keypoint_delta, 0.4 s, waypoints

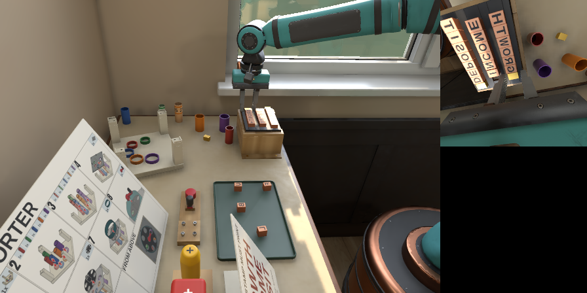R 104 468 925, 0 100 0, -100 0 -6, 29. Camera 572, 2 56 83, 100 -3 0

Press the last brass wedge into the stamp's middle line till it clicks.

R500489500505499500495499499
